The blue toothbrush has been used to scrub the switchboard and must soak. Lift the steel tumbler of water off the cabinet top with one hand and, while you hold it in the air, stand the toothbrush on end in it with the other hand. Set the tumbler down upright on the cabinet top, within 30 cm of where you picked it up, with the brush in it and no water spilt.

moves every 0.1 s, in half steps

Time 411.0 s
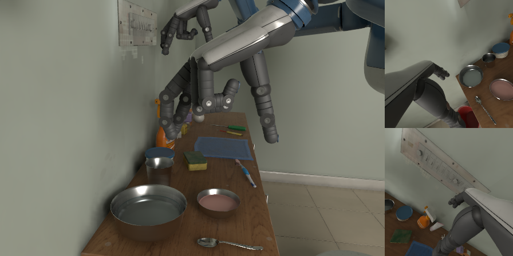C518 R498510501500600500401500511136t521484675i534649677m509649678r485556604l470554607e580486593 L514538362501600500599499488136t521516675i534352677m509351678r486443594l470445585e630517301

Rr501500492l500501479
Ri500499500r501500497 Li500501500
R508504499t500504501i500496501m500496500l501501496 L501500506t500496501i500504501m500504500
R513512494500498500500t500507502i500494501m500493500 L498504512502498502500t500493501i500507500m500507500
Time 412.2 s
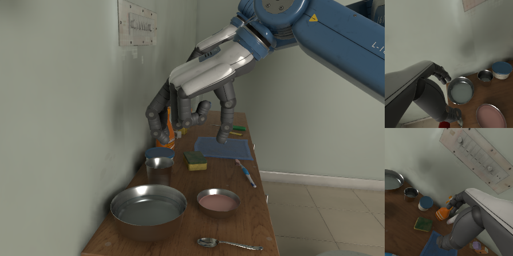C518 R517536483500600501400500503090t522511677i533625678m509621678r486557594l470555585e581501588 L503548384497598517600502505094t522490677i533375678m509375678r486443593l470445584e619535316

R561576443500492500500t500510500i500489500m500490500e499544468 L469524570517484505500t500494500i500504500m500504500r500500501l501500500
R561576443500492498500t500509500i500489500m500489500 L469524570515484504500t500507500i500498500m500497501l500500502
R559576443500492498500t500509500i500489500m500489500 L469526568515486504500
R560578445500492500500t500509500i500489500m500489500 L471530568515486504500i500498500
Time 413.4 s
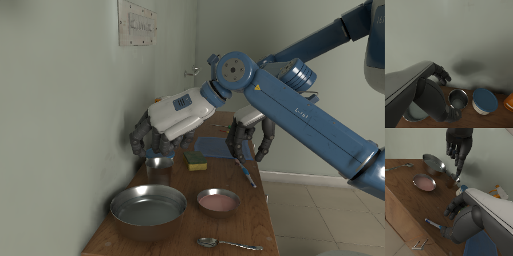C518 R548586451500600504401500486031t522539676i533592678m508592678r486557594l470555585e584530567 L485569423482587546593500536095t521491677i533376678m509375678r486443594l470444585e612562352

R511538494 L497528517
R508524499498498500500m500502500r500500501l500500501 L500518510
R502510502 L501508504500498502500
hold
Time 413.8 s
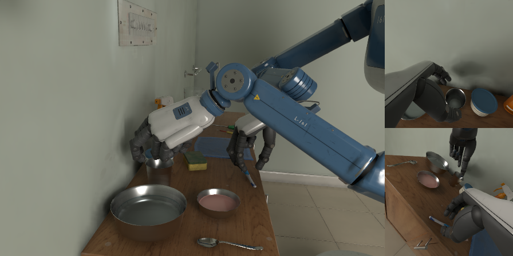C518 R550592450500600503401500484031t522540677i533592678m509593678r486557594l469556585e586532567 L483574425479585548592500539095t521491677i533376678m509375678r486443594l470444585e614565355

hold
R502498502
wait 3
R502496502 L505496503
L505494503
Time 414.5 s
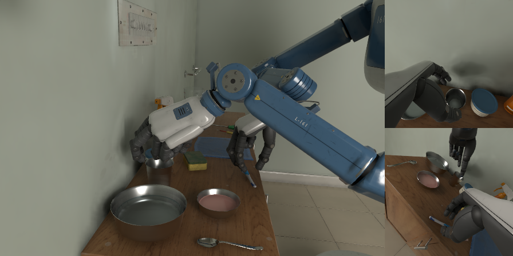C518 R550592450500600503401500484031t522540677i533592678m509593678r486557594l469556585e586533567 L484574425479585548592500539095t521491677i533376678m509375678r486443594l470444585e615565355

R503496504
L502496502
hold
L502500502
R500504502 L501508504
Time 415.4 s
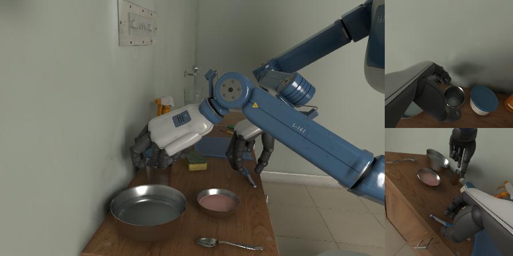C518 R549596451500600503401500484031t522540677i533592678m509593678r486557594l469556585e588534568 L483580427480585548592500539095t521491677i533376678m509375678r486443594l470444585e616566357

R502526502e504506499 L494542515
R502518502 L496536513
R500508502 L500524510
R502506502 L501510506
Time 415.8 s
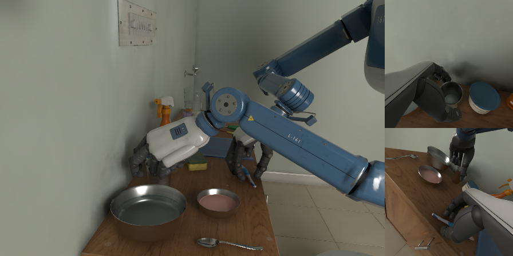C518 R549600451500600503401500484031t521540677i533592678m509593678r486557594l469556585e589535568 L482587430480585548592500539095t521491677i533376678m509375678r486443594l470444585e617568360

L502502502500500500500
Ri501501500
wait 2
R502502502i500501500
Rt500503500i500499500m500499500 Lt500499500i500502500m500502500
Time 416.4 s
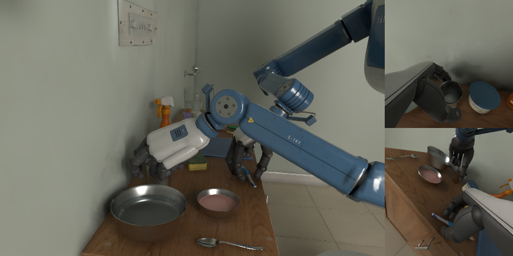C518 R549600451500600503401500484031t521540677i534592678m509593678r486557594l469556585e589535568 L482588430480585548592500539095t521491677i533376678m509375678r486443594l470444585e617569360

R502500502t500506500i500496500m500496500 Lt500496500i500505500m500506500
Lt500492500i500508500m500509500
Rt500506499i500495500m500496500 Lt500490500i500510500m500510500
Rt500506499i500495500m500496500 Lt500490500i500511500m500511500
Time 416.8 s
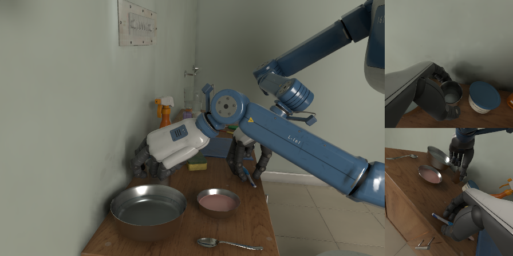C518 R549600451500600503401500484023t521544677i534588678m509589678r486557594l469556585e589535568 L482588430480585548592500539079t522484677i533384678m509384678r486443594l470444585e617569360

Ri500495500m500496500 Lt500490500i500511500m500511500
Rt500504500i500495500m500496500 Lt500491500i500505500m500506500
Rt500503500i500495500m500496500 Lt500502500i500501500m500501500
Rt500503500i500495500m500496500 Lt500495499i500503500m500503499r500500498l500500498
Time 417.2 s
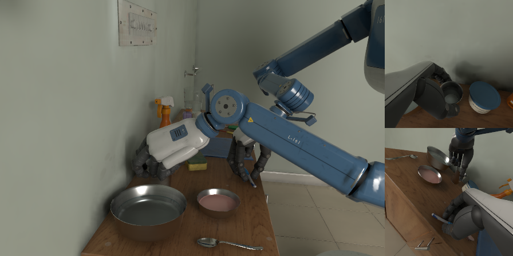C518 R549600451499600503401500484012t521549676i534582678m509583678r486557594l469556585e589535568 L482588430480585548592500539068t522480677i534391678m509391679r486443594l470444585e617568360

Rt500504500i499494500m500496500 Lt500488498i499507499m500507498r500500496l501500496
Rt500504500i499494500m500496500 Lt501482497i499508498m500508497r500500496
Rt500499500i499493499m501500500 Lr500500496l501499496
Rt501504499i499497499m500498499r500500499 Lt501481498i499510499m500510498r500500496l501499496
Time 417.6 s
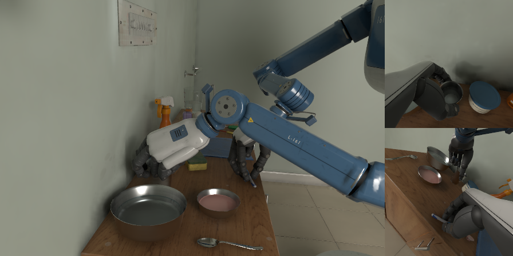C518 R549600451499600503401500484008t521550677i534577679m509581678r486557594l469556585e589535568 L482588430480585548592500539064t522477676i533392678m509392678r486443589l470444580e617569360

Rt501511497i499496498m500496498r500500496l501500497 Lt501482498r500500496
Rt502519494i498494497m499493497l501501496 Lr500499496l500499497
Ri498492497r500500496 Lr500499496l500499497
Ri498491497m499492497r500500496l501501496
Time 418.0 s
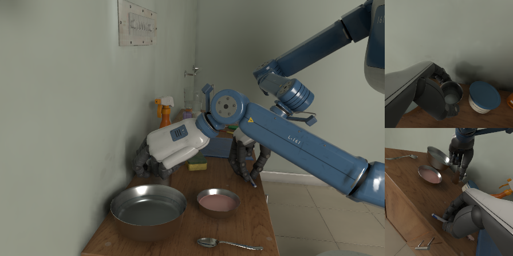C518 R549600451499600503401500484004t521553676i533578678m509580678r486557590l470557581e589535568 L482588430480585548592500539064t521478677i533392678m509393678r486442584l470442576e617569360

R502496502r500500496 L502490502r500499496l500499497
R502488502r500500496l501501497 L502482502
R502474502498500500500r500501496l500501497 L502470502
R501460504496502501500 L504460501r499498499l500499499
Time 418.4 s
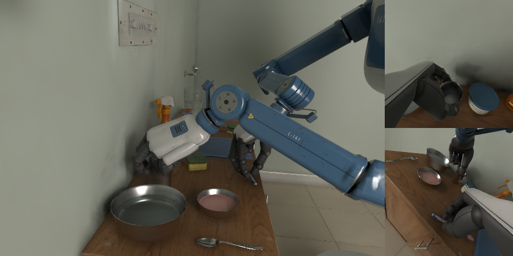C518 R549597451499600502401500484004t521553676i533577678m509580678r486558585l470558576e588535568 L482585430480585548592500539064t521478677i533392678m509393678r486442581l469441573e617568360

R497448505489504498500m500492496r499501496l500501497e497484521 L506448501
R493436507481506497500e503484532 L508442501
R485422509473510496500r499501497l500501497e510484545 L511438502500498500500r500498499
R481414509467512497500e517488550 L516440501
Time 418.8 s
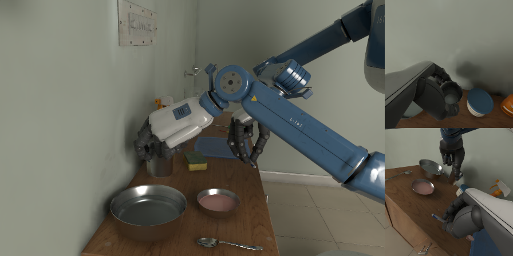C518 R547583451501599487400500490004t521553676i533577678m509579678r486558581l469559573e589532574 L483574430479585548592500540064t521478677i533392678m509393678r486439580l469440573e614567359

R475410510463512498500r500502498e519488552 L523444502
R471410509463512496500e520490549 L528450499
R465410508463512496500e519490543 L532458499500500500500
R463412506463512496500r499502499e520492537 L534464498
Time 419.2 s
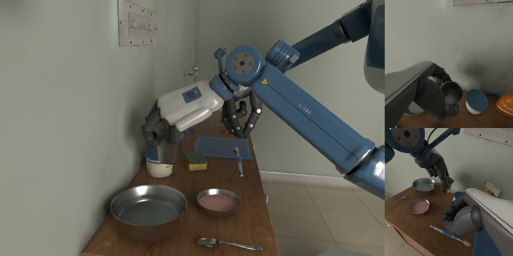C518 R541567451501594465400500498000t522560674i533574677m509574675r486560580l469559573e593530583 L488565430478585548591501541064t521478677i533392678m509393678r486439580l469440573e613566358

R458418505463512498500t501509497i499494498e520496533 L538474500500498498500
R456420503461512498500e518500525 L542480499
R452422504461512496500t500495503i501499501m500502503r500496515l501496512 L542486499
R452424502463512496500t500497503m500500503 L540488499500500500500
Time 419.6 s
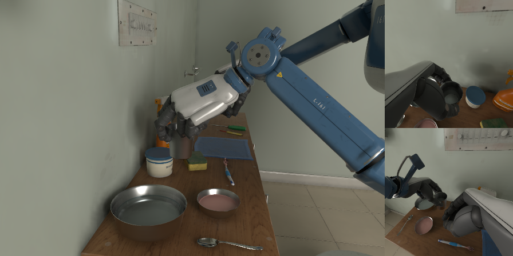C518 R530547450499579439400504506000t521558675i534574678m509575677r486558587l469556579e597529589 L497561429478585547591500542064t521478677i533392678m509393678r486439580l469440573e617566356

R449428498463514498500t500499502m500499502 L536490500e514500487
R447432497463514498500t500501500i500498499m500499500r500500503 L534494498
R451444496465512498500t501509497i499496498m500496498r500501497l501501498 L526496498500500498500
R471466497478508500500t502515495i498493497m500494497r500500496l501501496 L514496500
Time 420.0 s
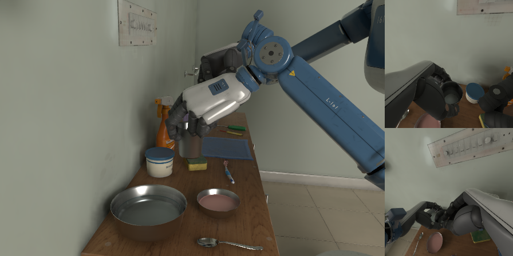C518 R519533449495562422401509513000t521559676i534572678m509573677r486557592l470556583e598532589 L503560428478585547590500543064t521478677i533392678m509393678r486439580l469440573e621567353

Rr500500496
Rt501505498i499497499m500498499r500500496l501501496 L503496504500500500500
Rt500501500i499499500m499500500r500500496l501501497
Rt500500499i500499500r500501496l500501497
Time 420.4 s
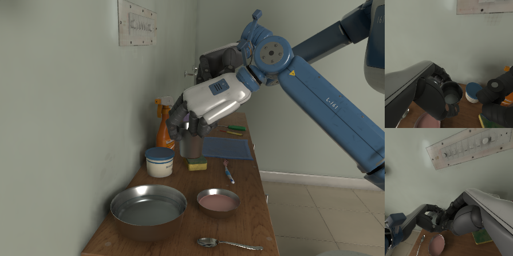C518 R519533449494561421401509514000t521559676i533573678m509573677r486557587l470557578e599533588 L503560429478585547590500543064t521478677i533392678m509393678r486439580l469440573e621567354

Rr500501497l500501497 L502496500
R505502503502500500500t500501500i500500499m500501500l500500499 L502496502
R507510505510498500500t500494501i501508501m501508501r500500503l501499502
R513526508518496501500t500485501i500515501m501514501r500501505l500500504
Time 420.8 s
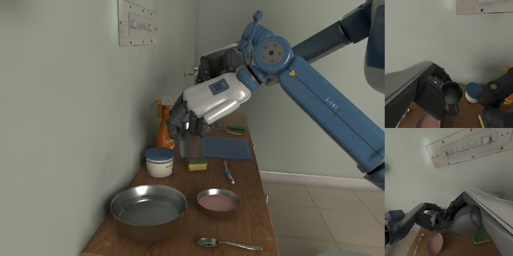C518 R519535449494565424401508514000t521556676i534577678m509578678r486557587l470557578e599533588 L503560429478585547590500543064t521478677i533392678m509393678r486439580l469440573e620567354

R520548511529492501500t500482500i500517501m500517500r500500506l500500505
R528568508537492502500t500487500i499513499m500512500r500501504l500500504 Lt502481498
R531578503539492502500r500500503e479486485
R534582496539492502500r500499502l500499502e476490478
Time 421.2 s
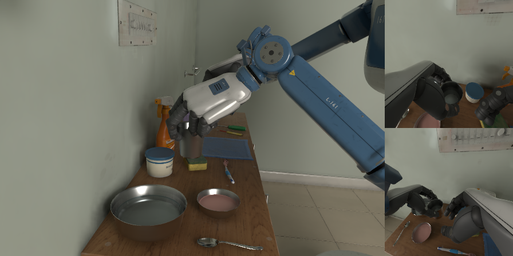C518 R525551451497581442401504510030t521541676i533592678m509593678r486558592l469557583e596530587 L503560429478585547590500543064t521478677i533392678m509393678r486439580l469440573e620567354

R531584493539492502500e474496468
R530584487539490502500r500499501e473500458
R530586483538490500500l501499501e471502450 L502496500
R528588483539492502500e472504444
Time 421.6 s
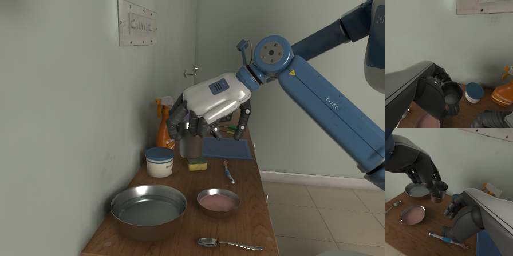C518 R530567450500593462400502505031t521540677i533593678m509593678r486557594l469556584e591530580 L503560429478585547590500543064t521478677i533392678m509393678r486439580l469440573e620567354

R523588482539492502500e471506438
R519584483537492502500e473506436
R514576486535492500500e475506437
R509560490529494501500e481504448
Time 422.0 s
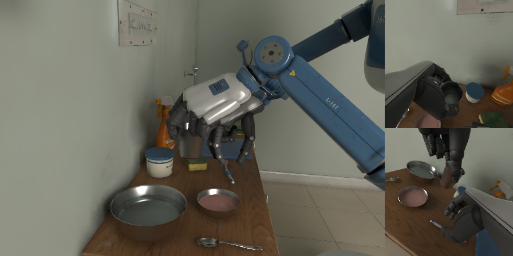C518 R534588447501600491400500499031t521540677i533593678m509593678r486557594l470555584e586532567 L503560429478585547590500543064t521478677i533392678m509393678r486439580l469440573e621567354

R506540497518496501500e488504467
R504522501e495502485
Re499502494
hold
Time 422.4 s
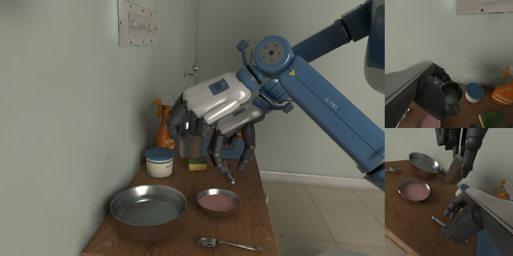C518 R534592447500600496400500497031t521540677i533593678m509593678r486557594l470555584e584532563 L503560429478585547590500543064t522478677i533392678m509393678r486439580l469440573e620567354

hold
hold
R502504500
R502510500
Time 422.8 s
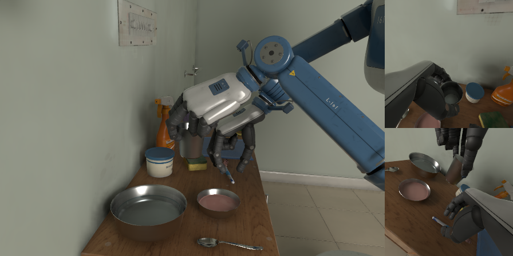C518 R534593447500600496400500497031t521540677i533593678m509593678r486557594l470555584e584532563 L503560429478585547590500543064t522478677i533392678m509393678r486439580l469440573e620567354

R502520500
R502528502
R502530502
R500524502500500502500
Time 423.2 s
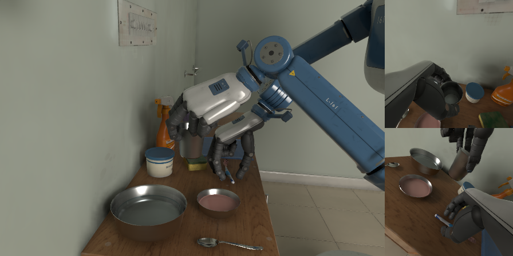C518 R534599447500600496400500497031t521540677i533593678m509593678r486557594l470555584e586535562 L503560429478585547590500543064t522478677i533392678m509393678r486439580l469440573e620567354

R502514502
R504508501
R502504502
hold
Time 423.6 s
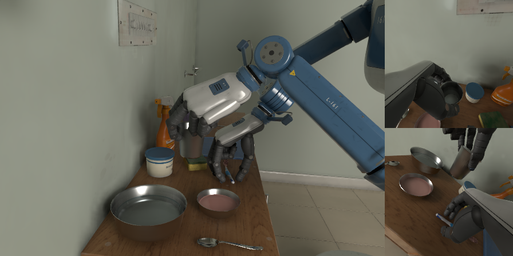C518 R534600447500600496400500497031t521540676i533593678m509593678r486557594l470555584e587536562 L503560429478585547590500543064t522478677i533392678m509393678r486439580l469440573e620567354

hold
Rt500503500i500498500m500497500
Rt500505500i500496500m500495500
hold
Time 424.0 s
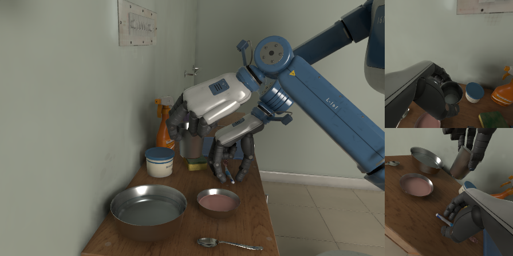C518 R534600447500600496400500497027t521541677i533590678m509589678r486557594l470555584e587536562 L503560429478585547590500543064t522478677i533392678m509393678r486439580l469440573e620567354

Rt501506500i500496500m500495500
R501504504t501506500i500496500m500495500
Rt501507499i500496500m500495500
Rt501508499i500496500m500495500
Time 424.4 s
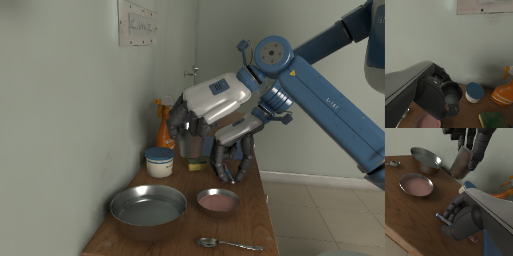C518 R534600447501600496400500497020t521544677i533586678m509584678r486557594l470555584e587536562 L503560429478585547590500543064t522478677i533392678m509393678r486439580l469440573e620567354

Rt500508499i500496500m500495500
Ri500496500m500495500
Rt500506500i500496500m500495500
Rt500506500i500496500m500498500
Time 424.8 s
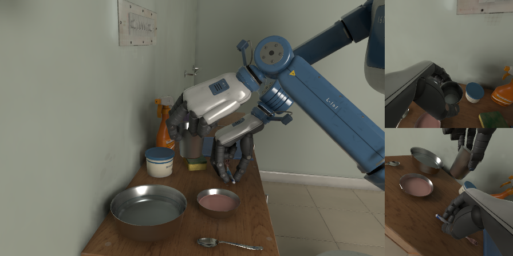C518 R534600447500600496400500497009t521549677i533581678m509578678r486557594l470555584e587536562 L503560429478585547590500543064t522478677i533392678m509393678r486439580l469440573e620567354

Rt500501499i500496500m500501500
Rt500500499i500495500
Rt500507498i500499499m500498499
Rt501514497i499498498m500495498r500501497l500501498
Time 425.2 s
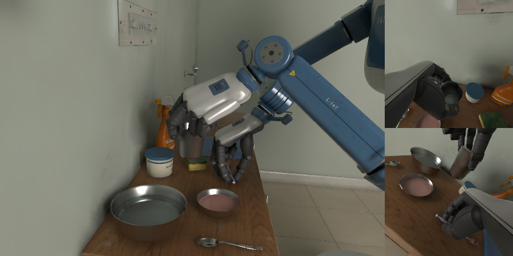C518 R534600447500600496400500497007t521549677i534577678m509578678r486557594l470555584e587536562 L503560429478585547590500543064t522478677i533392678m509393678r486439580l469440573e620567354

Rt502521495i499496498m499492497r500500496l501500496
Rt502520494i498493498m499491497r500500496l501501496
Ri498492497m499491496r500500496l501501496
Ri498491497r500500496l501501496
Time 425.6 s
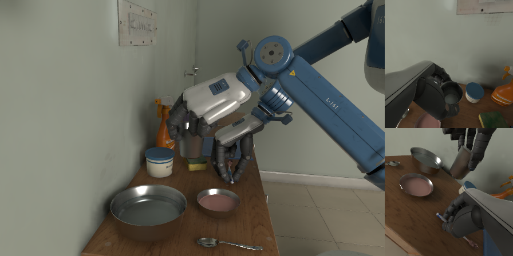C518 R534600447500600496400500497004t522552677i533578678m509577678r486557588l470557579e587536562 L503560429478585547590500543064t522478677i533392678m509393678r486439580l469440573e620567354

Rt501518494r500501496
Ri499492497r500501496l500501497
R501500504r500501496l500501497 Lt503481497
R501494504
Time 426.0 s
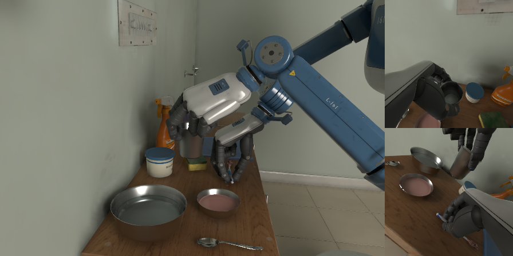C518 R534600447500600496400500497004t522552677i534578678m509577678r486558583l470558575e587536562 L503560429478585547590500543064t522478677i533392678m509393678r486439580l469440573e620567354

R501482504r499501497l500501497e494490501
R501466504496502501500e491484506
R501448504490504502500e494484515
R499434506484506501500r500502498l500501499e502488526
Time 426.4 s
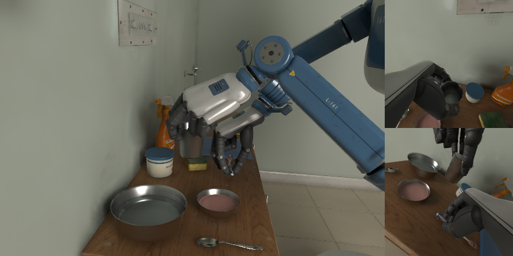C518 R534593447499600492400499499004t521552677i534578677m509577678r486559581l469559573e586534564 L503560429478585547590500543064t523478677i533392678m509393678r486439580l469440573e620567354

R493418507476508502500e508490535
R486408511470512501500e513492542
R482404511466514502500e515494542
R478402512464514502500e515494540 Lt500482497
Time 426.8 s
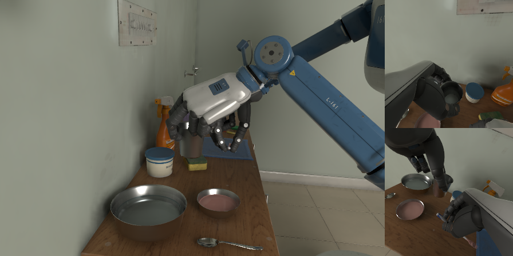C518 R531576448497596474400499507004t521552677i534578677m509577678r486560580l469560572e588532572 L503560429478585547590500543064t523478677i533392678m509393678r486439580l469440573e621567354

R475404508464514502500e516496536
R471404509464514502500e515498530
R467406508464514504500e515500526
R465412506464514504500e514504520
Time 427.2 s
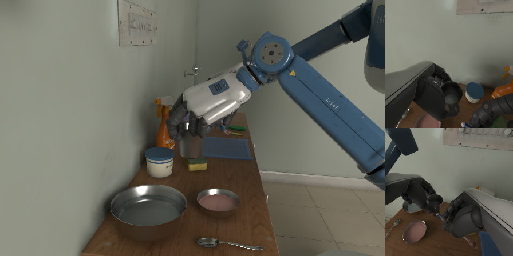C518 R523554448490585448402500518004t521552677i534578677m509577678r486560580l469560572e591531579 L503560429478585547590500543064t522478677i533392678m509393678r486439580l469440573e621567354

R462416504464514502500e513506514
R460418505464514502500e512508508
R460422503464514504500e511514502
R457428499464514504500e511518494
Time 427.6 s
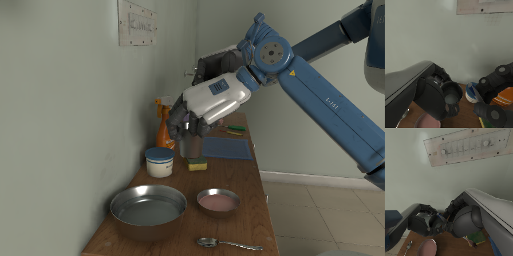C518 R515538448484572432404504526004t521552677i534578677m509577678r486560580l469560572e593532581 L503560429478585547590500543064t522478677i533392678m509393678r486439580l469440573e621567354

R457434495462514504500e512524488
R454438494462514504500
R454448492464514504500
R453454488464516504500
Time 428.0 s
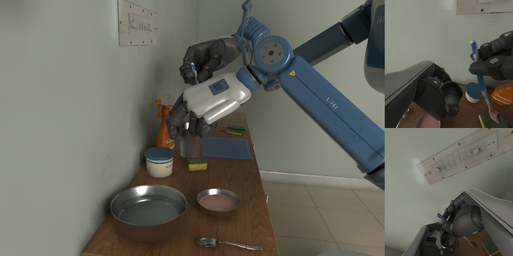C518 R503523445475549417407511534004t521552677i534578677m509577678r486560580l469560572e595537577 L503560429478585547590500543064t522478677i533392678m509393678r486439580l469440573e621567354

R455462485464516504500
R459470483464516504500e516546451
R462480480462516504500e519550446
R468488479462516504500e528558438
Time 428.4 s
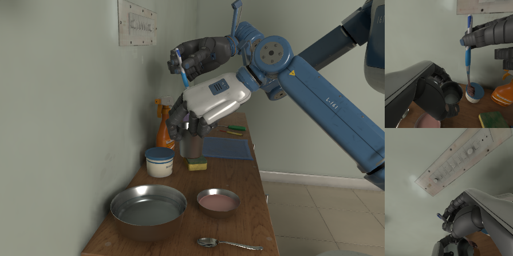C518 R495517441467529410410517539004t521552677i534578677m509577678r486560580l469560572e598546568 L503560429478585547590500543064t522478677i533392678m509393678r486439580l469440573e621567354

R475498482466514504500
R481500485470514503500
R488502488478510502500
R495502493484508503500
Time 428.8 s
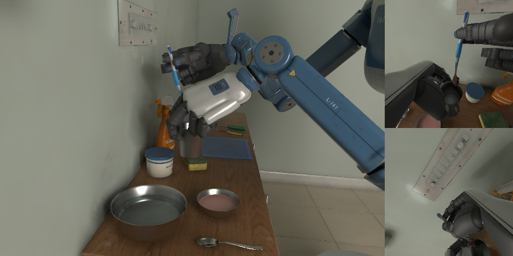C518 R489515438459509409413525542004t521552677i534578677m509577678r486560580l469560572e604556557 L503560429478585547590500543064t522478677i533392678m509393678r486439580l469440573e620567354

R497500496t500517494r499501499
R502500498496504501500
hold
hold
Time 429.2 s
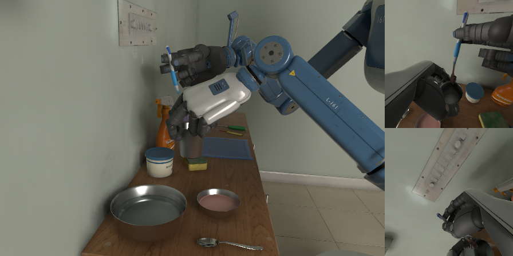C518 R488516437457506410414526543004t521552677i534578677m509577678r485561579l469560572e606558553 L503560429478585547590500543064t522478677i533392678m509393678r486439580l469440573e620567354

hold
hold
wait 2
R504496501
hold
